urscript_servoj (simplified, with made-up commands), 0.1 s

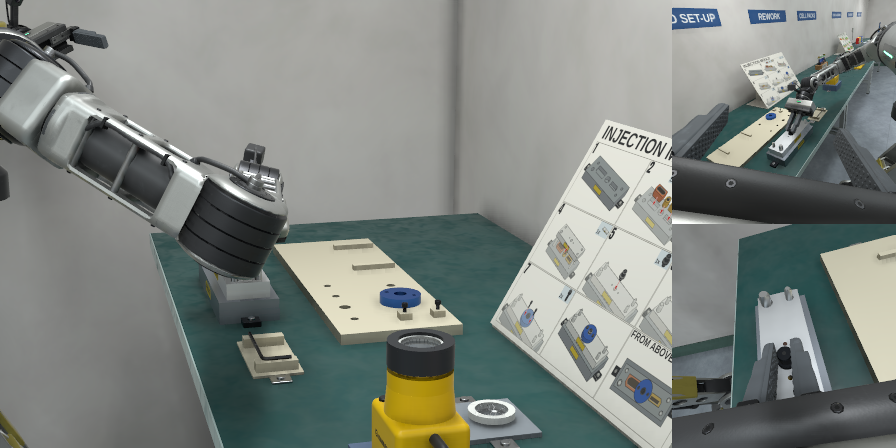R joints 49 57 -73 124 -103 34 -18, 375 -46 73, 22 79 -57, 96 -27 0, 15. L joints -13 39 60 128 -41 90 -58, 253 288 318, 34 -94 -7, -89 -29 -35, 110. Torso joints 376. Base. Camera -229 -1406 471, 48 85 -24, 87 -49 0
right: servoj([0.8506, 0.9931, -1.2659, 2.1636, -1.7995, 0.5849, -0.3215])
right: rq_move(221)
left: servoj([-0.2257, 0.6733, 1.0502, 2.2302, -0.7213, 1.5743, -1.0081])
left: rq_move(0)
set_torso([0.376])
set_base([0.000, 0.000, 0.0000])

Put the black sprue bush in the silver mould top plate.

right: servoj([0.8488, 0.9928, -1.2667, 2.1624, -1.8005, 0.5831, -0.3233])
right: rq_move(198)
set_base([0.000, 0.000, 0.0002])
